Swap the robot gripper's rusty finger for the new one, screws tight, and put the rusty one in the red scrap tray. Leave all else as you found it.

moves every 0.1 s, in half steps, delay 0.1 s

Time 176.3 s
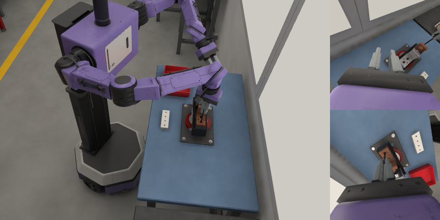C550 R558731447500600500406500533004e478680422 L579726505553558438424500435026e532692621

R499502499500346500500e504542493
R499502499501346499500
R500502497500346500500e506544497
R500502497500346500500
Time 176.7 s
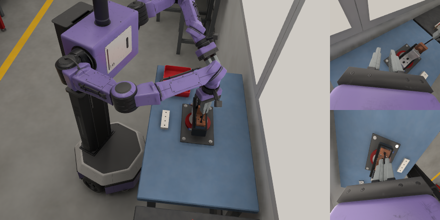C550 R557731447500600499415500447004e478687421 L579726505553558438424500435026e532692621

R500502497500346500500e504548501
R500502497501346499500
R500502497500346500500e506544505
R500502497500348500500
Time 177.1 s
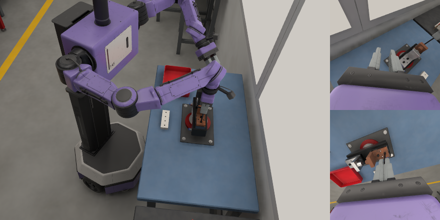C550 R557731447500600500489500401004e479694421 L579726505553558438424500435026e532692621

R503502497500348500500e509540514
R503502497500354500500
R501502499501396499500
R501502499501444499500
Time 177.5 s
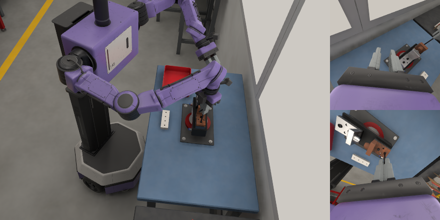C550 R557731446500600500570500429004e481700423 L579725505553558438424500435026e532692621

hold
hold
hold
R500502500
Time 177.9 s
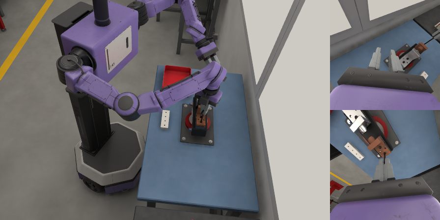C550 R558731446500600500586500448004e481702423 L579726505553558438424500435026e532692621

R500498500500504500500
R500490500500510500500
R500486500500538500500e499488499
R499486501500582500500e497478494
R499494501500622500500e494472489
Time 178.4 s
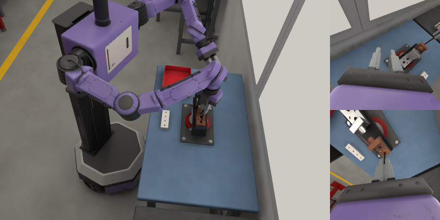C550 R558730446500600500582500443004e481700423 L579726505553558438424500435026e532692621

R499500501500642500500
R499500501500650500500e491462489
R499500501500650500500
R499500501500652500500e494462495
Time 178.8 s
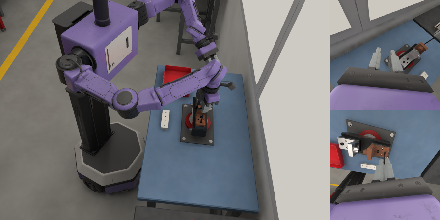C550 R557729446500600500520500402004e480695422 L579726505553558438424500435026e532692621

R500498503500652500500
R500498503500652500500e493460499
R501500501500650500500
R501500501500650500500e496464504
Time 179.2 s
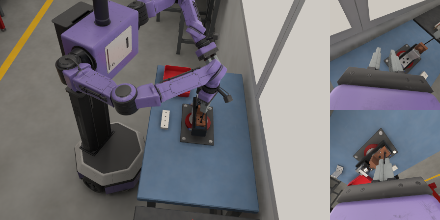C550 R557729447500600500436500423004e479688421 L579726505553558438424500435026e532692621

R503500500500652500500
R503500500500652500500e493464507
R501498499500652500500
R501498499500652500500e496466510
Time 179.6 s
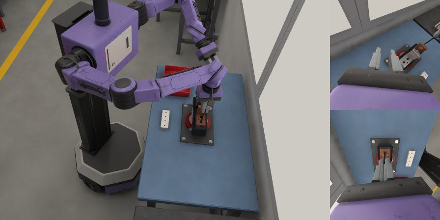C550 R558730447500600500400500501004e478681422 L579726505553558438424500435026e532692621

R501498499500652500500
R501500499501650499500
R501500499501650499500e494464513
R500500497500650500500
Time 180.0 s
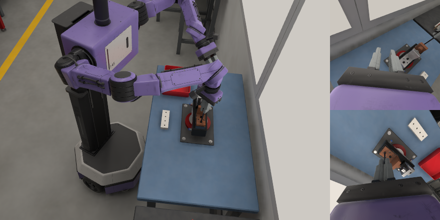C550 R558730447500600500438500578004e477675424 L579726505553558438424500435026e532692621

R499500499501652501500e497468519
R500500497501652501500
R499500499500652500500e495468520
R499498499500652500500
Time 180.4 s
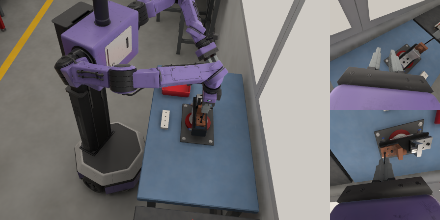C550 R558730446500600500522500598004e477669427 L579726505553558438424500435026e532692621

R499498499500650500500
R499502499500624500500e498474520
R499508499500578500500
R500510500500506500500
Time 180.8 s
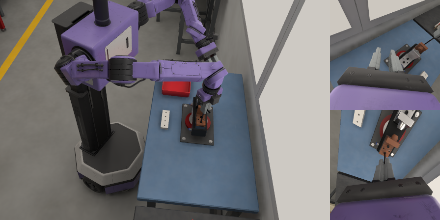C550 R558730446500600500588500547004e476663432 L579726505553558438424500435026e532692621

R501508499500434500500
R501504501500382500500e502530477
R501502501501358499500
R501502501501348499500
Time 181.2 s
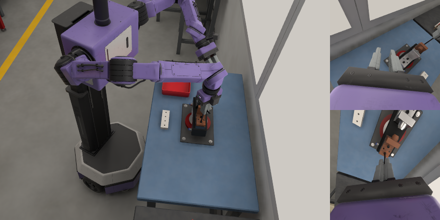C550 R558731446500600500578500563004e477665430 L579726505553558438424500435026e532692621

R501502501501346499500e504538474
R501502501500346500500
R500502503500346500500e503540479
R499502501500346500500
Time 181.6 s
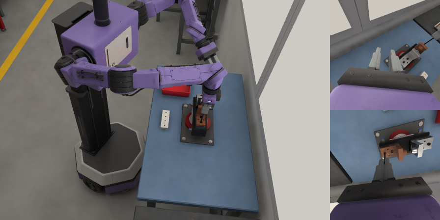C550 R558731447500600500500500600004e477671426 L578726505553558438424500435026e532692621

R499502501500346500500e502544480
R499502501500346500500
R499502499500346500500e503544484
R499502499503348500500
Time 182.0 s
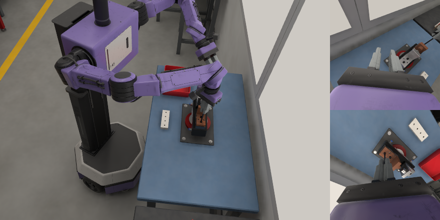C550 R558731447500600499422500562004e478677423 L579726505553558438424500435026e532692621

R499502499503348500500e505542488
R499502499500346500500
R499502499500346500500e504544493
R499502499500346500500
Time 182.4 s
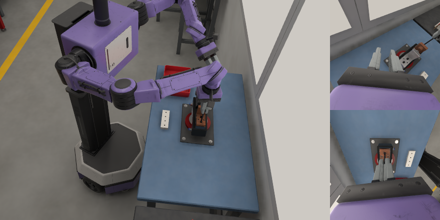C550 R558731447500600500403500478004e478683422 L579726505553558438424500435026e532692621

R500502497501346499500e503546494
R500502497501346499500
R500502497501346499500e507544501
R500502497500348500500
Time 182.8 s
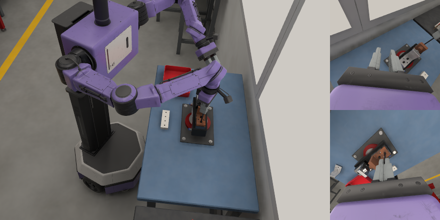C550 R557731447500600500457500410005e479690421 L579726505553558438424500435026e532692621

R500502497500348500500e506544505
R501502499500348500500
R501502499501346499500e508548512
R501502499501372499500
